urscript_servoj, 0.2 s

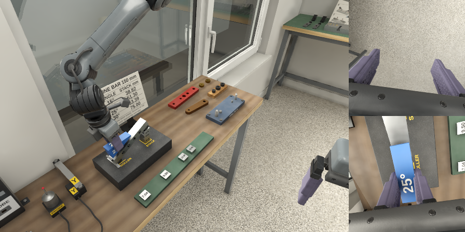R joints 47 27 -27 4 -58 -41 51, 443 -478 131, -21 5 -98, 22 98 0, 27. L joints 20 -5 -20 85 8 -105 13, 516 87 318, 0 0 -100, 0 100 0, 94. Torso joints 786. Base. Camera 809 -60 667, -69 -37 -63, -47 89 -1
servoj([0.8195, 0.4740, -0.4739, 0.0620, -1.0171, -0.7200, 0.8891]) # right
rq_move(181) # right
servoj([0.3404, -0.0891, -0.3525, 1.4882, 0.1375, -1.8402, 0.2290]) # left
rq_move(0) # left
set_torso([0.786])
set_base([0.000, 0.000, 0.0000])

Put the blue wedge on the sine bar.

servoj([0.7818, 0.4732, -0.3589, 0.0891, -0.9532, -0.8003, 0.8085]) # right
rq_move(255) # right
